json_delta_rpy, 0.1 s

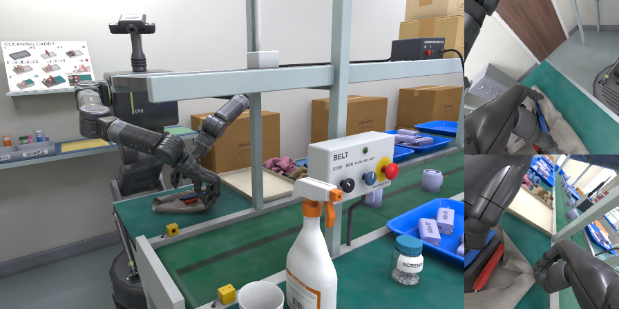R 612 14 37, 0 2 -100, 23 97 2, 0, tips 16 36 123, 23 47 124, 5 43 123, -10 43 56, -22 42 51. L 450 16 58, 0 0 -100, 12 99 0, 91, tips 13 8 124, 24 -96 127, 6 -101 126, -10 -40 66, -21 -39 60. Base. Camera 1483 -398 461, -83 48 -27, 51 86 -5

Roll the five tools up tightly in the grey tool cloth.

{"left": {"position": {"x": 0.8, "y": 0.1, "z": 1.2}, "grip": 1.00, "thumb": {"thumb_x": 2.0, "thumb_y": -0.2, "thumb_z": 0.3}}}
